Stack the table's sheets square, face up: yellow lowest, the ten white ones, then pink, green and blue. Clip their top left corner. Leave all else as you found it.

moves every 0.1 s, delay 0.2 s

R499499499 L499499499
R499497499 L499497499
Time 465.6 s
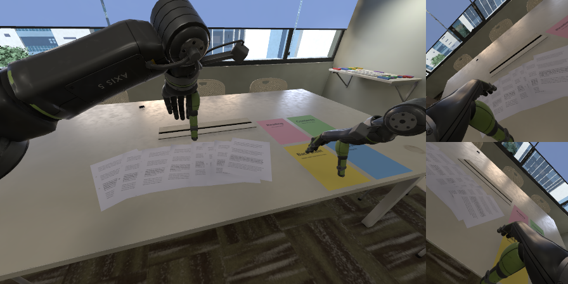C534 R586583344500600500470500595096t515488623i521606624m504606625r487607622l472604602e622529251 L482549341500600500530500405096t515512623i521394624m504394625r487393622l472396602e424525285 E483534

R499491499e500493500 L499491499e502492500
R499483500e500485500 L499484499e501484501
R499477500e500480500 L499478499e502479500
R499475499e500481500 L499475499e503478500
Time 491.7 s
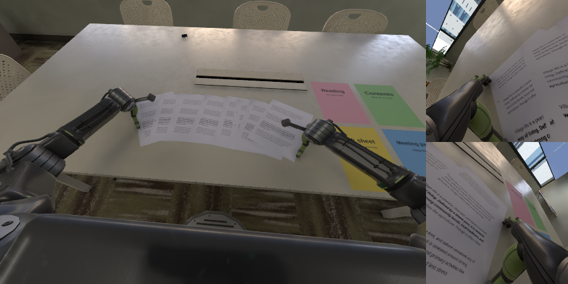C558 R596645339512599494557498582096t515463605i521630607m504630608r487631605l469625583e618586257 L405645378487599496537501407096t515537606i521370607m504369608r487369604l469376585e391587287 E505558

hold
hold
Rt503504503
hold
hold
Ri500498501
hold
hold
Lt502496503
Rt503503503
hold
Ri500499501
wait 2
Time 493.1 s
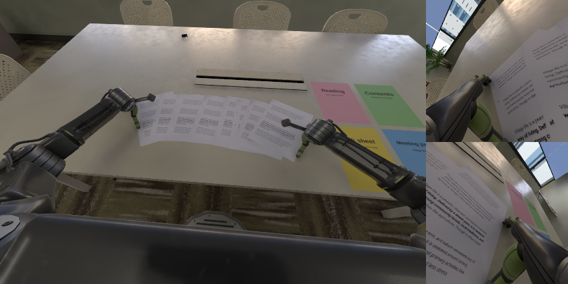C558 R596645339512599494557498582096t515463605i521630607m504630608r487631605l469625583e618586257 L405645378487599496538501407096t515537606i521370607m504369608r487369604l469376584e391587287 E505558

Lt501496504
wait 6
Lt502496503
Rt503504503
hold
hold
Ll500499499
Ri500499500
hold
Rt503503503
hold
hold
Ri500499501
hold
hold
hold
Ri500499501
hold
hold
hold
Ri500499501
hold
hold
R499505499 L500503500
R489505501501497499500 L505503504502504501500
R475505503501493499500 L511503509502509501500
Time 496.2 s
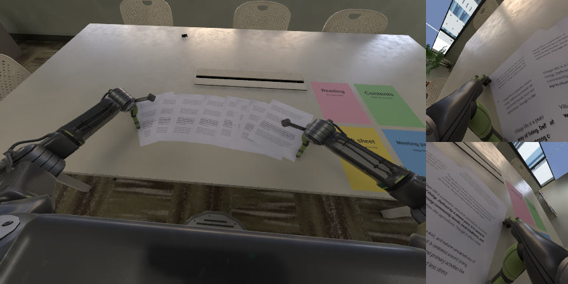C558 R596645339512599494557498582096t515463605i521630607m504630608r487631605l469625583e618586257 L405645378487599496538501407096t515537605i521370607m504369608r487369604l469375583e391587287 E505558

R468505506501491499500 L515503513502512500500
R467505508501490499500 L517503514502513500500
R469505509501490499500i501498501 L519503513501513501500t504496503
R470505510501490499500t506503502 L521503512501512501500
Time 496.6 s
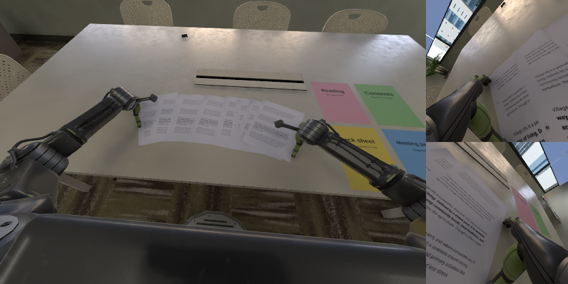C557 R586645341513599495547498588096t513463605i520630607m504630608r487631605l469625583e614589261 L409645382487599498524502403096t513537605i521370607m504369608r487369604l469375583e393587290 E505558

R471505512501490499500t507503502i502498501 L525503512502512500500t505496503
R473505513501490499500 L529503511502511500500i501500501
R475505511501492500500t507504503i502499502e488504513 L533503508501508500500
R474505509501495500500 L533503504t507497503
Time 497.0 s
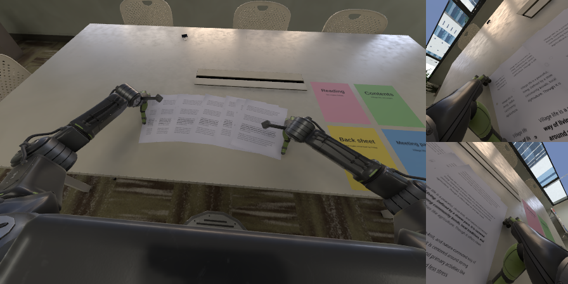C557 R574645346513599497533498594096t513463605i521629607m504630608r487631605l469625583e609592267 L419645388486599501506502400096t512537605i521370607m504369608r487369604l469375583e398587294 E505558

R474505507501497499500t507504502 L533503501502501500500
R474505505501497499500 L533503500
R474505504 L532503499t506497502
R475505503 L532503498501500500500t507497502
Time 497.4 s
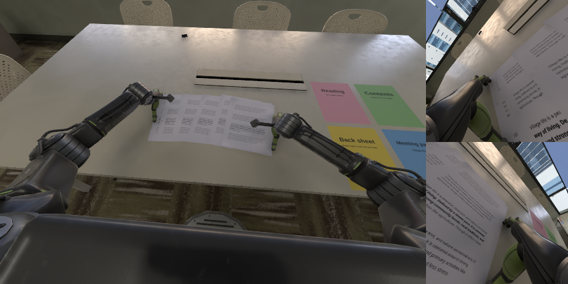C558 R563645351514599498525498597096t515464605i521630607m504630608r487631605l469625583e603594272 L432645389486599502500502400096t513537605i521370607m504369608r487369604l469375583e404589297 E505558

R476505503t505502501 L531503499501501500500t507497502e513503506
R476505503i501498501 L530503499502502500500i501501500
R476505502 L529503499502503500500t507498501
R477505502e483504510 L529503500501503500500
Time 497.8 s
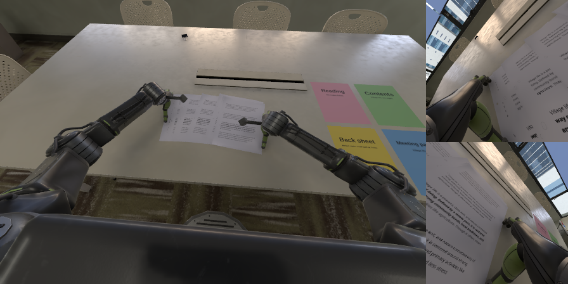C558 R553645353513599498524498597096t515464606i521630607m504630608r487631605l469625583e596597277 L445645389486599502498502400096t514536605i521370607m504369608r487369604l469375583e410590300 E505558

R478505502t505501501i501498501 L527503500501502500500i500501500
R479505503 L527503499502502500500
R479505503t505501501i501498501 L526503498502502500500t503498501
R480505504501499499500 L525503497
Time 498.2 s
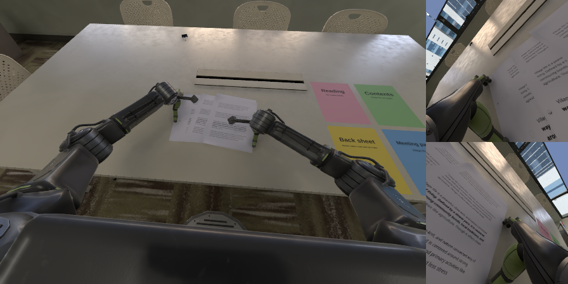C558 R544645354513599498524498597096t515463605i521630607m504630608r487631605l469625583e589598282 L457646389486599502493501400096t517537605i521370606m504369608r487369604l469375583e417591303 E505558

R481504506501496500500 L524503496502500500500t503498501
R484504508501495500500t505502501 L523503496502501500500t503498501i500500501
R490504505 L523503496
R495504501 L521503497502501500500t503499501
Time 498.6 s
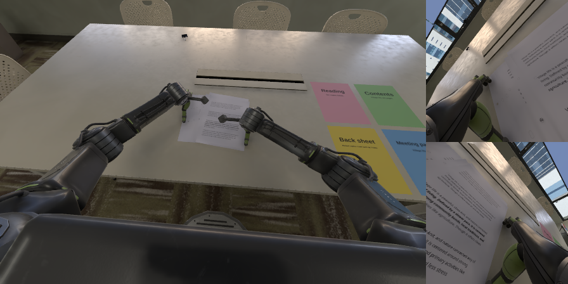C558 R536645357513599499520498598096t515463605i521629607m504630608r487631605l469625583e584598285 L467646388486599503491502400096t516537605i521371607m504369608r487369604l469375583e423592304 E505558

L521503497502502500500
L521503498501503500500i500499500
Rt503502502 L515503499501502500500t503498501
Ri501499502 Li501500500
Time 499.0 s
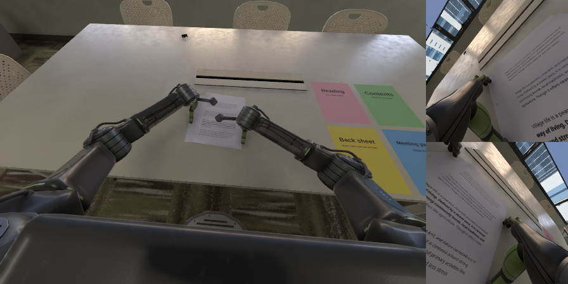C558 R534645358513599499518498598096t515463605i521629607m504630608r487631605l469625583e583598286 L476646387487599504487502401096t515537605i521370607m504369608r487369604l469375583e428593305 E505558

hold
R500504499501500499500
L500502499t502495504i501505504m500504503r500503504l501503504
R500496499i502499501 L500494498t501489510i501513510m500512510r500512510l503510511
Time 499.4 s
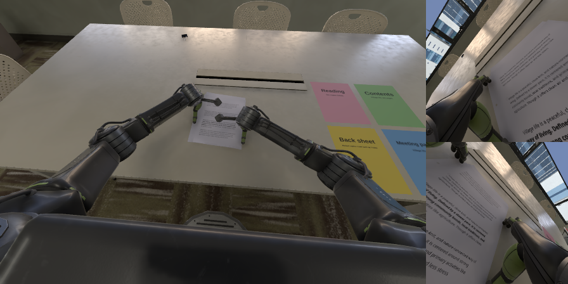C558 R534645358513599500518498598096t515463605i521630608m504630608r487631605l469625583e583598286 L479646388487599504486502401096t515537605i521370607m504369608r487369604l469375583e429593306 E505558

R500486499 L500483498t500487511i501513511m500512510r500512510l502511511e493494503
R495481503501505500500t501502501i501500500 L499475499i500514510m500513509r500513509l501511510
R488482507501509500500t498500500i499501499 L499473498501501500500t500493505i500513509m500513508r500512508l500511509
R477488515501511500500t497499500e466492520 L498478493502505497500t500495503i500514507m500513506r500512506l500510507
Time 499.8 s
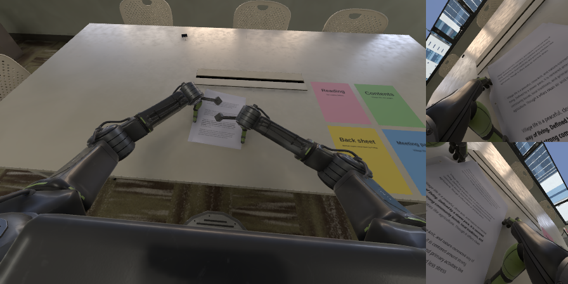C558 R533641358514599500519498598096t518464606i522629608m504630608r487631605l469625583e582597286 L479641387487599504486502401096t515527614i521381617m504381618r487381614l472385595e427590306 E505558

R468494524500511499500 L497487487502511494500t500496503i500513505m500512504r500512504l501509506
R462496528500510499500 L496490481503515492500t500496502i500511502m500512501r500512502l501509505
R463498527501509500500 L496489477504515491500t500494504i500510501m500513501r500513501
R476507518501506500500 L496487471504514490500t500492504i500513500m500512500r500512500l500508504
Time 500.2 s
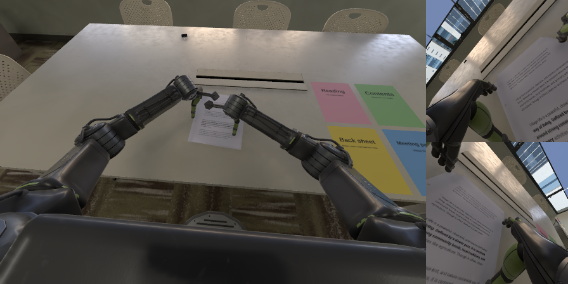C558 R522638366514599497535498594096t515464607i521630608m504630608r487631605l469625583e563594295 L478634383493599508475506403096t515520619i521398625m504397625r487396621l472398603e417591302 E505558

R491518506 L496485467504514490500t500488504i500512500m500512500r500511500l500509504
R501521500 L496484463505513490500t500487503i500512500m500512500r500511500l500510503
R503517498 L496484459506512490500t500490501i500512500m500512500r500512500l500511501
R505509492501494500500 L494485456506512489500t500488500i500506500m500511500r500511500l500509500e459491467
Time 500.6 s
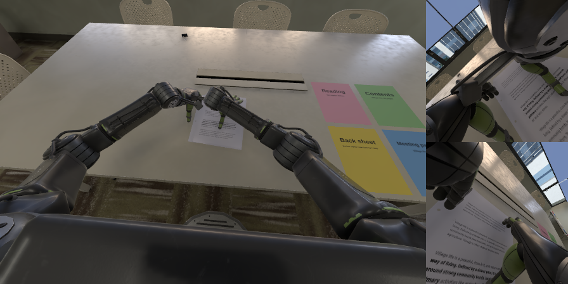C558 R514643373514599496542498591096t515464607i521630607m504630608r487631605l469625583e552593297 L477628370510598515456518412080t515509624i521414625m504413625r488412622l472409609e401591292 E505558

R510509483501488500500 L491485454506511488500t500489500i500505500m500505500r500505500l500507499
R515508477501485499500 L490487453506510488500t500489500i500503500m500503500r500503500l500502499
R517508474501483499500t499502502e543511485 L490488452507509489500t500489500i500503500l500502500
R517508473501482499500i500500499e543508484 L489490451507507489500t500489500l500501500
